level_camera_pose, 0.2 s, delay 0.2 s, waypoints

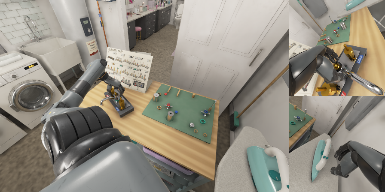R 525 437 9, 0 100 0, 69 0 73, 34, tips 17 21 123, 26 72 125, 6 72 125, -15 72 121. L -200 565 581, -3 99 -10, -100 -4 -9, 47, tips 17 -15 123, 26 -78 124, 6 -78 124, -13 -41 65. Base. Head 54 45. Camera 1546, 0 71 71, 100 0 0
R631609252500600500569500573034t500500500i500500500m500500500r500500500 L450641395497599490400496491047t500500500i500500500m500500500r500500500 B500500500 E500500

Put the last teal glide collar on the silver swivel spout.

R631609252499600499569501573035t500501500 L450640395497600491400497492048t500499500m500499500r500501501 B500500501 E501500
